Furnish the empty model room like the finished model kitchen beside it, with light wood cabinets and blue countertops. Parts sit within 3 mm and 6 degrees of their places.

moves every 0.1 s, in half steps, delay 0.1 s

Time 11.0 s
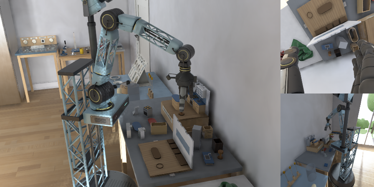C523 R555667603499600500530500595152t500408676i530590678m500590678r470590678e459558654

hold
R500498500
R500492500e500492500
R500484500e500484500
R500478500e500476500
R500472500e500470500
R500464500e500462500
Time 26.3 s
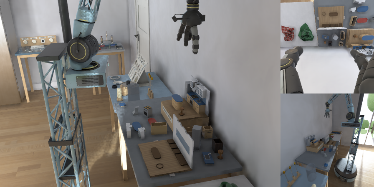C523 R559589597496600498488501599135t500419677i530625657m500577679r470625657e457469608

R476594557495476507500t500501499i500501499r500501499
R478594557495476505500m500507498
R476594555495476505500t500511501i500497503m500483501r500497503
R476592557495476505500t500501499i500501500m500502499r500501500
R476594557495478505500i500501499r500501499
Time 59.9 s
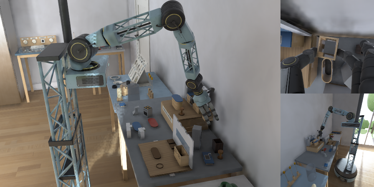C523 R600709654537590524521518404047t500464676i530595676m500534678r470600675e536545598

R425414481500526500500
R414424477500530500500
R408432476500532502500
R404440475500534502500
R402446475500536500500e458442483
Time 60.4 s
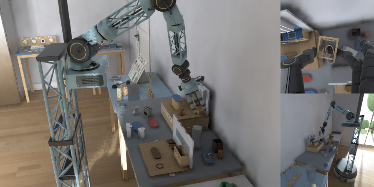C523 R580688648542590516498518402047t500464676i530595676m500534678r470600675e523522594

R401452472500538500500e461448487
R403460471500540502500e466458494
R408472474500540502500e476470500
R414484477498540502500e487484505
R425498479498540500500e501500508
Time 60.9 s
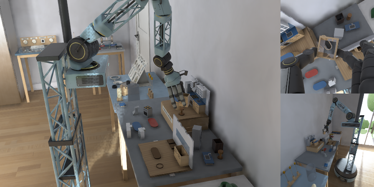C523 R556676641544590501466518408047t500464676i530595676m500534678r470600675e514510590

R433508478500542500500
R439520481500542500500
R448532481500540502500
R455546486498540502500
R463556485498540500500e555574510
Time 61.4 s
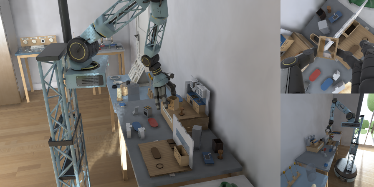C523 R539678636542590486435518426047t500464676i530595676m500534678r470600675e517514592

R467568486498540500500e558590507
R471578487500540500500e558600507
R473592487500540500500e559614509
R475602488500536500500e555624510
R478610490500530500500e548630507
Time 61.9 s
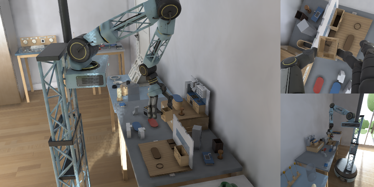C523 R530697632534590472413518454047t500464676i530595676m500534678r470600675e532537593

R484614491500522500500e540628507
R491614496500514500500e532624508
R496612499e524618510
R498598500e516600509
R498580498500500500500e510580508
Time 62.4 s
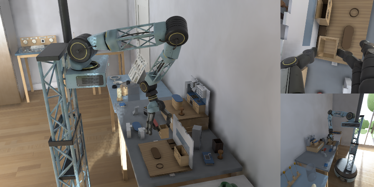C523 R526726630528590466406518470047t500464676i530595676m500534678r470600675e542569596

R500558498e505556507
R500542500e502542502
R500528502
R500518500
R500512500
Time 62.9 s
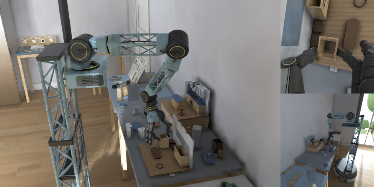C523 R526741630528590465406518470047t500464676i530595676m500534678r470600675e543585597

R500510500
R500508500
R500506500
hold
R500504500
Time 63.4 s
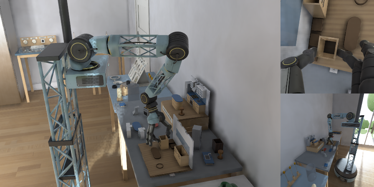C523 R526743630528590466406518470046t500464676i530595676m500533678r470600675e543586598

hold
hold
Rt500508499m500489498
Rt500503499m500496499
Rt500499500m500501500
hold
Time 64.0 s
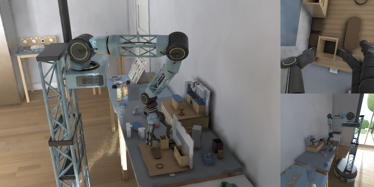C523 R526744630528590466406518470048t500463676i530595676m500534677r470600675e543586598

Rm500501500
Rt500499500m500501500
Rt500497500m500503500
Rt500493500i500510495m500507500r500508495
Rt500491500i500517490m500510501r500514491
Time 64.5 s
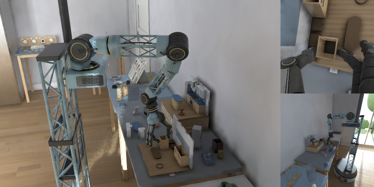C523 R526744630528590466406518470055t500460676i530597676m500538678r470601674e543587598

Ri500517490m500507501r500515490
Rt500496500i500516489m500504500r500515489
Ri500514490r500512491
Ri500510492r500509493
Ri500506494r500505496
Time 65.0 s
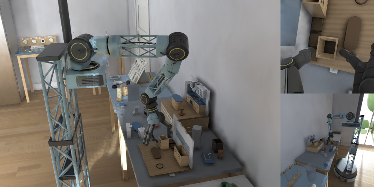C523 R526744630528590466406518470068t500453676i530620661m500545678r470621660e543587598

Ri500503497
hold
hold
R500484498t500498500m500502500
R496466499502504500500
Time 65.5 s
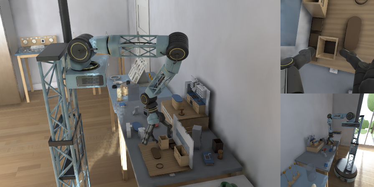C523 R526744630528590466406518470069t500453676i530624657m500545678r470624657e543587598

R483448495507518503500e492454459
R468440490514532508500e484448424
R454436482522548508500e472448393
R443440478528558507500e461456375
R445448478529560505500e453460366
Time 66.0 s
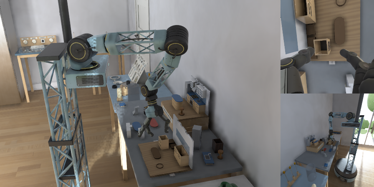C523 R519730628516594470401516497072t500452676i530624657m500547678r470624657e540576585

R456456480531560502500e447464380
R473468485531560500500e441480381
R486480488530560498500e434502374
R502492489531558494500e426526373
R519504492531558490500e422544376
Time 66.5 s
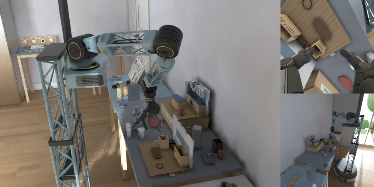C523 R511721624506600493417509556072t500452676i530624657m500547678r470624657e523571547

R536516497528560487500e420574385
R551524503527560483500
R551528503523552481500
R545524502519544482500
R533518504514532485500
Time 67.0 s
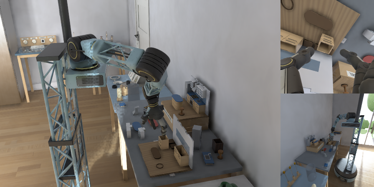C523 R521725625518598508451502587072t500452676i530624657m500547678r470624657e507587527

R525514503508522490500
R513510502505512493500
hold
hold
hold
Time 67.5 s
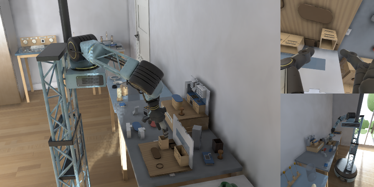C523 R525728625526596510464500593072t500452676i530624657m500547678r470624657e500599521

R502518502500498500500e498516498
R503538504500496500500e501532506
R501552504e501542506
R501552504500498500500e502542510
R500544502e499536506
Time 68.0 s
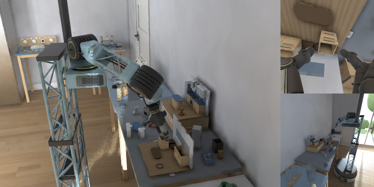C523 R526736626525596510462500593072t500452676i530624657m500547678r470624657e500604522

R500534500e499526504
R500520500e498516502
Re500506502
hold
hold
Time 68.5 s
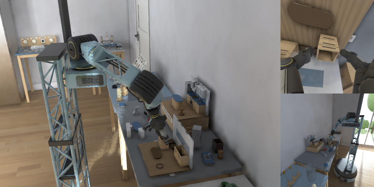C523 R526742626525596511462500593072t500452676i530624657m500547678r470624657e500610523

Rt500502500m500498500
Rt500505500m500495500
hold
Rt500505500m500495500
Rt500505500m500495500
Rt500505500m500495500
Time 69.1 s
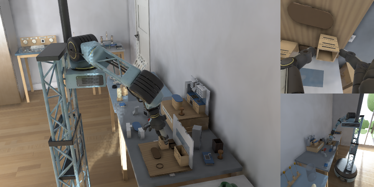C523 R526742626525596511462500593062t500456676i530624657m500541678r470624657e500610523

Rt500505500m500495500
Rt500505500m500495500
Rt500501500m500499500
Rt500504499i500498502m500494499r500499501
Rt500507498i500494505m500488497r500495504
Rt500510498i500493506m500484497r500491507
Ri500492506m500485497r500492507
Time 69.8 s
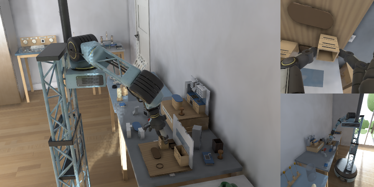C523 R526742626525596511462500593053t500461676i530621660m500537678r470621660e500610523

R500496500t500510498i500492506m500484497r500492506
R500494500i500492506r500492506
R500486500i500492505m500485497r500492505
R500480500i500492505r500492505
R500468500i500492505r500493504
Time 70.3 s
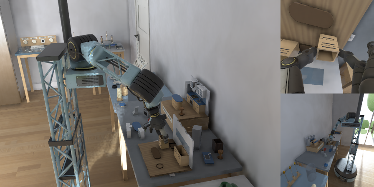C523 R526740626526596511462500592052t500461676i530609669m500536678r470609669e500609523

R500462500i500492505r500493504e499474496
R500464500i500492505r500494503
R498474500i500493504r500495503
R500486500r500496502
R500494500
